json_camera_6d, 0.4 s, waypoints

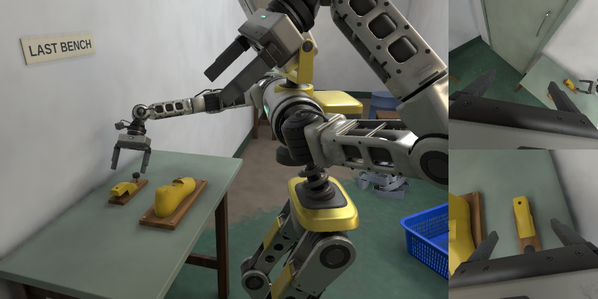R -346 67 1165, -16 96 -21, -96 -9 28, 110. L -6 -100 480, -73 67 17, -20 -45 87, 110. Base. Camera 592, -2 -92 -38
{"right": {"position": [-0.346, 0.067, 1.165], "rotation": [-0.248, -0.245, -0.937, -0.956, -0.094, 0.278], "gripper": 0.110}, "left": {"position": [-0.006, -0.100, 0.480], "rotation": [-0.657, -0.596, -0.462, -0.204, -0.449, 0.870], "gripper": 0.110}, "base": [0.000, 0.000, 0.000]}

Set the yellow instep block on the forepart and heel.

{"right": {"position": [-0.353, 0.136, 1.164], "rotation": [-0.249, -0.245, -0.937, -0.956, -0.094, 0.278], "gripper": 0.110}, "left": {"position": [-0.006, -0.100, 0.480], "rotation": [-0.657, -0.596, -0.462, -0.204, -0.449, 0.870], "gripper": 0.110}, "base": [0.000, 0.000, 0.000]}
